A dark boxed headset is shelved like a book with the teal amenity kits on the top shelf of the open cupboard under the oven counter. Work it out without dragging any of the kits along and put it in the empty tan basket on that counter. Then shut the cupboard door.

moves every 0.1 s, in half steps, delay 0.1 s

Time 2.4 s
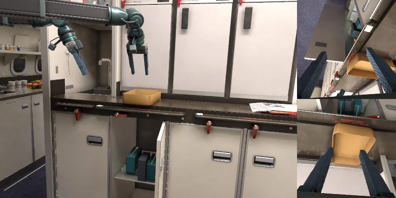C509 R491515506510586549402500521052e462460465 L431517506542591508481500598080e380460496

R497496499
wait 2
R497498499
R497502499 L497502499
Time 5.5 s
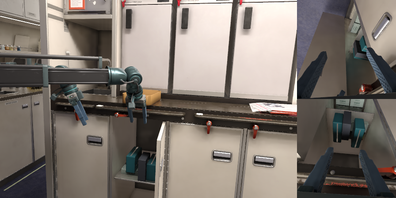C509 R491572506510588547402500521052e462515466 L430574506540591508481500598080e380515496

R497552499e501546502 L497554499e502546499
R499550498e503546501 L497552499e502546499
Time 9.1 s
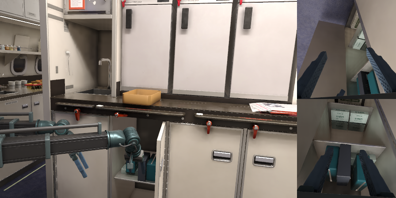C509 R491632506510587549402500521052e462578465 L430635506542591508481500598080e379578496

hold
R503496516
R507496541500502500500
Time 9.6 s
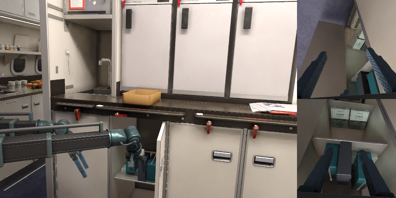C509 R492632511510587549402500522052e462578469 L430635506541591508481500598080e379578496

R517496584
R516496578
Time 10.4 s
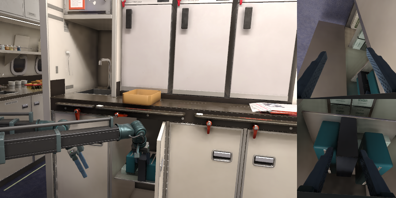C509 R497632533511587549403500522052e469578490 L430635506542591508481500598080e379578496

R497496499502502499496
hold
hold
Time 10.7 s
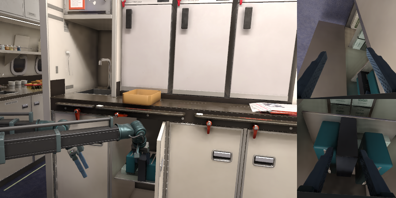C509 R497632533511587549403500523052e468578490 L430635506542591508481500598080e379578496

hold
hold
hold
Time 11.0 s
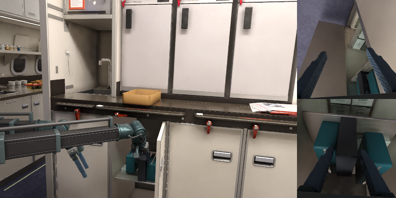C509 R497632533511586549403500523052e468578490 L430635506542591508481500598080e379578496

hold
R500496500500500500496
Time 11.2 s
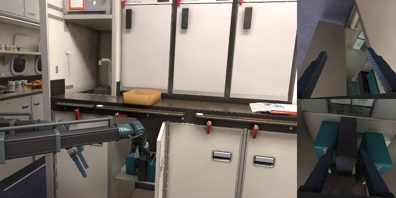C509 R497632533511586549403500523048e468578490 L430635506542591508481500598080e379578496

hold
R498496501500500500496
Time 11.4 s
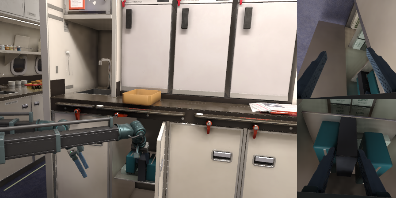C509 R497632533511586549403500523044e468578490 L430635506542591508481500598080e379578496

R497496499
R497496499499500498496
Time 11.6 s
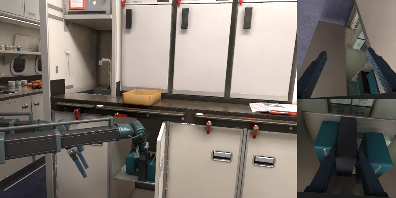C509 R497632533511586549403500523040e468578490 L430635506542591508481500598080e379578496

hold
R500496500500500500496
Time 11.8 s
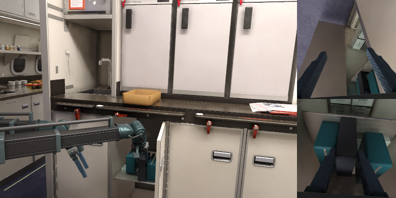C509 R497632533511586549403500523040e468578490 L430635506542591508481500598080e379578496

hold
R497496493
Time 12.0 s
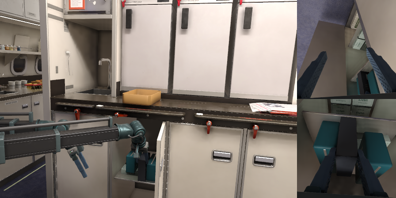C509 R497632533512586549403500523040e468578490 L430635506542591508481500598080e379578496

R494496481502500499500
R489494465
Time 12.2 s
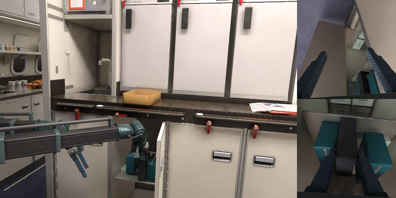C509 R497632532511586549403500523040e468578489 L430635506542591508481500598080e379578496

R488492457504500498500
R485492445
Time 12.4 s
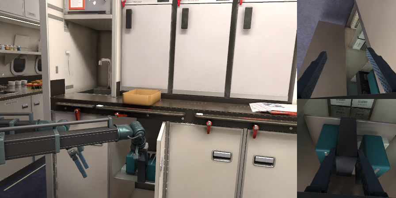C509 R496632529511586549403500523040e467578486 L430635506541591508481500598080e379578496

R483494431
R479496420
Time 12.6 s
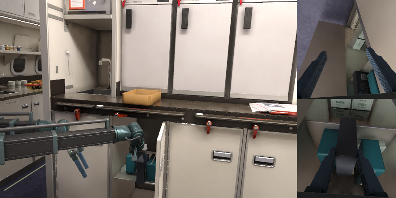C509 R495632524512586550403500523040e465578481 L430635506542591508481500598080e379578496

R477496410
R477496405
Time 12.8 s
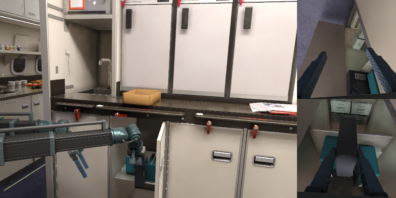C509 R493632515512586550403500523040e463578473 L430635506542591508481500598080e379578496

R476496404
R477496410
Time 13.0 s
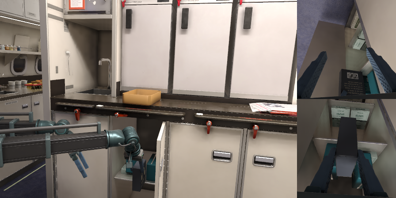C509 R491632505512586550403500523040e460578464 L430635506542591508481500598080e379578496

R480496417
R483496429
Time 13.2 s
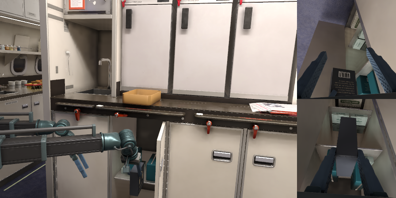C509 R488632496512586550403500523040e457578456 L430635506542591508481500598080e379578496

R485496441
R490496461
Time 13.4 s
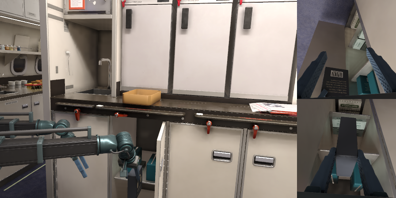C509 R487632488512586550403500523040e455578449 L430635506542591508481500598080e379578496

R495496483
R497496497
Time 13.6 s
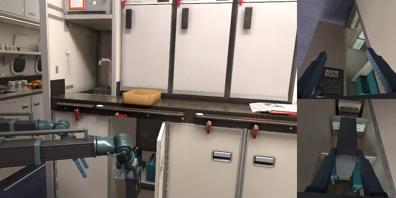C509 R486632483512585550403500523040e454578445 L430635506542591508481500598080e379578496

hold
hold
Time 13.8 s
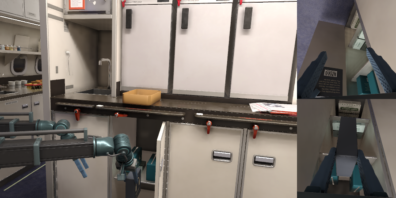C509 R485632483512586550403500523040e454578444 L430635506541591508481500598080e379578496

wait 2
R498492501 L497494499
R498486501e500490500 L497488499e500490500
R497478499e502482499 L497480499e500482500
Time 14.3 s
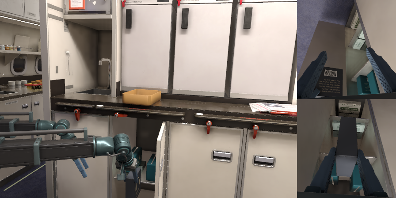C509 R485631483512586550403500523040e454578444 L430634506541591508481500598080e379578496

R497472499e502476499 L498472501e500476500
R499464498e502468499 L498466501e500468500
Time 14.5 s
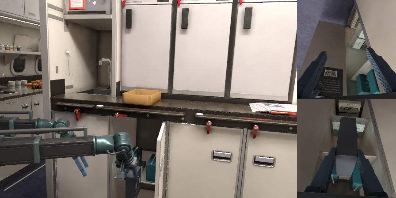C509 R485629483512586550403500523040e454576444 L430632506541591508481500598080e379576496

R500458500e502462499 L498460501e500462500
R498452501e501458497 L500452500e500458500
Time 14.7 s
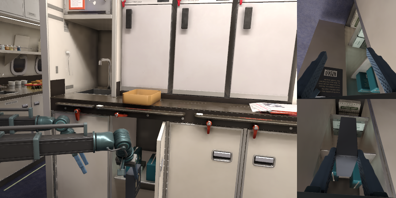C509 R485626483512586550403500523040e454573444 L430629506541591508481500598080e379573496

R498446501e499454498 L500448500e497454499
R497440499e498454494 L497442499e495454498
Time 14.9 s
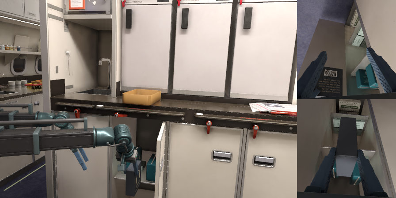C509 R485621483512586550403500523040e454568444 L430624506542591508481500598080e379568496

R497438499e499454492 L497438499e490454498
R497440499e498454496 L497440499e495454498
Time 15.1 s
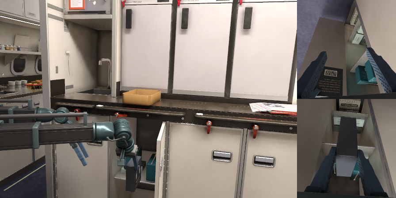C509 R485616483512585551403500523040e454563444 L430619506543590508481500598080e379563496

R498442501e501454497 L498442501e498454501
R498440501e501454497 L498442501e498454501
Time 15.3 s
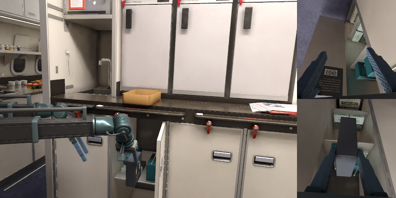C509 R485611483512585552403500523040e454558444 L430614506543590508481500598080e378558496

R498442501e501454497 L498442501e500454500
R497440499e501454497 L497440499e497454499
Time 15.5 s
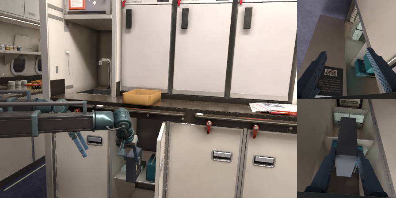C509 R485605483512585552403500523040e454553444 L430609506543590508481500598080e378553496

R498440501e501454497 L497442499e497454499
R498440501e501454497 L497442499e500454500
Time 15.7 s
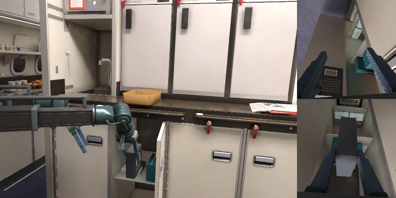C509 R485600483512585552403500523040e454548444 L430604506543590508481500598080e378548496

R500442500e502454499 L498442501e500454500
R497442499e501454497 L498440501e500454500
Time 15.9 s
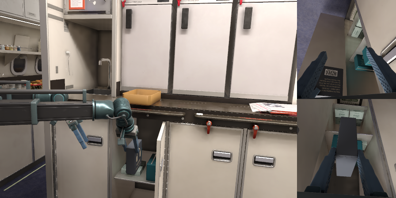C509 R485595483512584552403500523040e454543443 L430599506543590508481500598080e378543496

R497440499e499454498 L498440501e497454499
R497442499e500454500 L497444499e500454500
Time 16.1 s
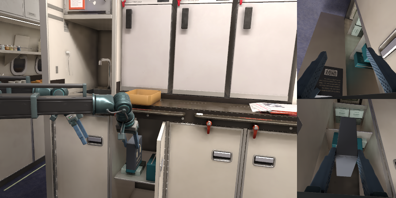C509 R485590483512585552403500523040e454538444 L430594506543590508481500598080e378538496

R498442501e502454499 L497442499e500454500
R498442501e500454500 L499442498e500454500
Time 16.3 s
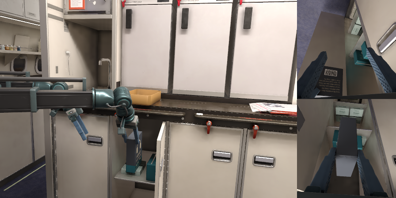C509 R485585483512585552403500523040e454533443 L430589506543590508481500598080e378533496

R498440501e501454497 L498440501e497454499
R497442499e500454500 L498444501e500454500
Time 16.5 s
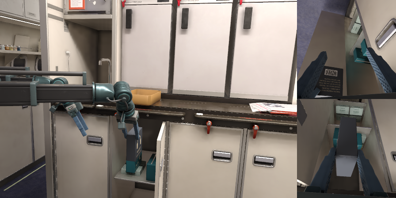C509 R485580483512585552403500523040e454528444 L430584506543590508481500598080e378528496

R497442499e500454500 L498444501e500454500
R498442501e500454500 L497442499e500454500
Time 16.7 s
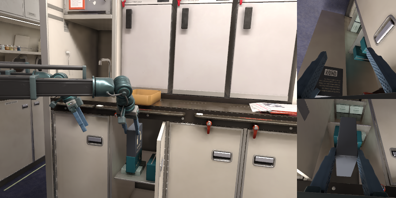C509 R485575483512585552403500523040e454523444 L430579506543590508481500598080e378523496

R498442501e502454499 L497442499e497454499
R497442499e499454498 L497442499e500454500
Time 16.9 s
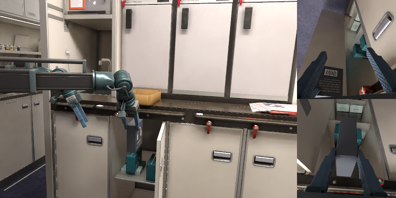C509 R486570483512585552403500523040e454518444 L430574506543590508481500598080e378518496

R497442499e499454498 L498444501e500454500
R497440499e499454498 L498442501e498454501
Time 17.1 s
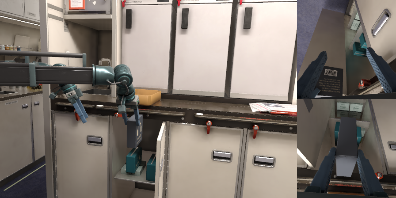C509 R485565483512585552403500523040e454513444 L430569506543590508481500598080e378513496

R498442501e500454500 L498442501e500454500
R498442501e500454500 L497442499e497454499
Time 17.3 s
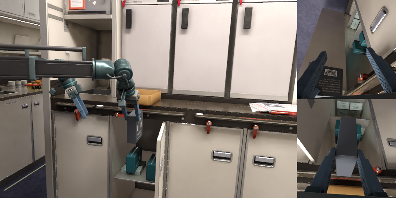C509 R485560483512585552403500523040e454508443 L430564506543590508481500598080e378508496

R498442501e500454500 L497442499e497454499
R497442499e499454498 L497442499e500454500
